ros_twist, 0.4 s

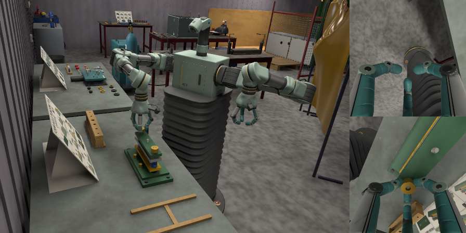R 519 -5 152, -1 2 -100, 91 -42 -1, 25, tips 0 -20 146, 19 10 146, -17 9 146. L 286 396 231, 0 -1 -100, 87 -49 0, 27, tips 0 21 132, 19 -11 133, -19 -11 133. Base. Camera 1403 768 753, -76 -50 -41, -58 81 7

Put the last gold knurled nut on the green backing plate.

right_twist: {linear: {x: -0.001, y: 0.001, z: -0.006}, angular: {x: -0.01, y: 0.00, z: -0.27}}
right_gripper: {position: 0.010}
right_thumb: {thumb_x: 0.000, thumb_y: 0.000, thumb_z: 0.000}
right_index: {index_x: 0.000, index_y: 0.000, index_z: 0.000}
right_middle: {middle_x: 0.000, middle_y: 0.000, middle_z: 0.000}
left_twist: {linear: {x: 0.000, y: 0.000, z: 0.000}, angular: {x: 0.00, y: 0.00, z: 0.00}}
left_gripper: {position: 0.027}
left_thumb: {thumb_x: 0.000, thumb_y: 0.000, thumb_z: 0.000}
left_index: {index_x: 0.000, index_y: 0.000, index_z: 0.000}
left_middle: {middle_x: 0.000, middle_y: 0.000, middle_z: 0.000}
cmd_vel: {linear: {x: 0.000, y: 0.000}, angular: {z: 0.000}}
